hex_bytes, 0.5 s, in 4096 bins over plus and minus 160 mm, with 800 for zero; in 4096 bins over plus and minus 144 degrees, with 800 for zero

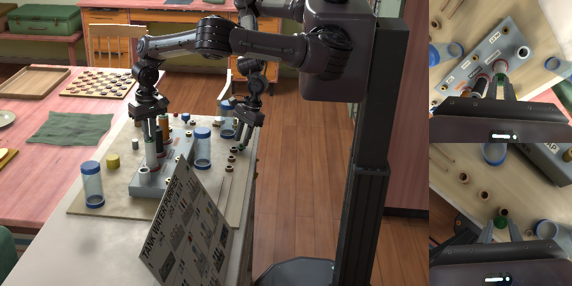R 93 870 1586, -24 96 -13, -60 -4 80, 32. L -207 755 1409, 0 100 0, -80 0 -60, 12. Base. Camera 922, 0 49 87, 100 0 0

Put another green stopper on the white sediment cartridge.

7E6803865800800800B4A80F7EB84D800800800EC7800800800
